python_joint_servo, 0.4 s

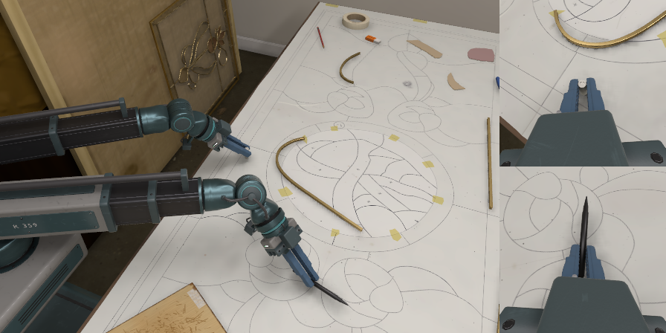R joints 61 68 68 -34 -59 58, 271 -800 31, -17 -68 -72, -95 31 -7, 9. L joints -52 131 164 -4 -44 -5, 592 -507 36, 48 -54 -70, -82 -56 -13, 10. Torso joints 474. Camera -261 -882 881, 66 28 -70, 39 -92 0
right.servo_j([1.063, 0.068, 0.068, -0.585, -1.035, 1.018])
right.gripper.move(0.009)
left.servo_j([-0.907, 0.131, 0.164, -0.064, -0.773, -0.088])
left.gripper.move(0.010)
torso.move(0.474)

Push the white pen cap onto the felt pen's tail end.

right.servo_j([1.053, 0.053, 0.053, -0.367, -0.773, 0.786])
right.gripper.move(0.000)
left.servo_j([-0.969, 0.130, 0.162, -0.173, -0.693, -0.445])
left.gripper.move(0.000)
